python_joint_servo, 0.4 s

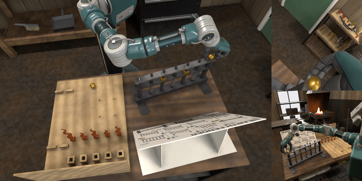R joints 94 20 -77 71 96 -69 -13, 634 60 194, 0 0 -100, 46 89 0, 35, tips 15 22 124, 24 72 126, 6 72 126, -10 41 66, -22 39 60. Torso joints 564. Base. Camera 799 -569 823, -39 36 -85, 72 70 -4
arm.servo_j([1.633, 0.356, -1.338, 1.238, 1.678, -1.196, -0.221])
arm.gripper.move(0.035)
arm.move_thumb(0.015, 0.022, 0.124)
arm.move_index(0.024, 0.072, 0.126)
arm.move_middle(0.006, 0.072, 0.126)
arm.move_ring(-0.010, 0.041, 0.066)
arm.move_little(-0.022, 0.039, 0.060)
torso.move(0.564)
base.move(0.000, 0.000, 0.000)

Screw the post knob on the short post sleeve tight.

arm.servo_j([1.632, 0.354, -1.337, 1.235, 1.677, -1.196, -0.223])
arm.gripper.move(0.024)
arm.move_thumb(0.015, 0.027, 0.124)
arm.move_index(0.024, 0.065, 0.126)
arm.move_middle(0.006, 0.066, 0.126)
arm.move_ring(-0.010, 0.040, 0.065)
arm.move_little(-0.021, 0.039, 0.060)
